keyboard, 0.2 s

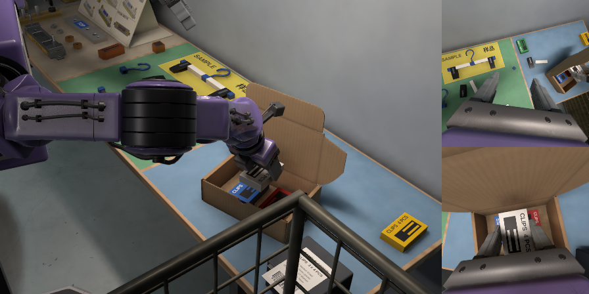R 98 722 881, 30 86 40, 80 0 -60, 57. L -81 507 1201, 52 85 9, 17 0 -99, 68. Base. Camera 1632, 0 60 80, 100 -1 0

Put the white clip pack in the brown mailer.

R> d3 f11 w4 x1
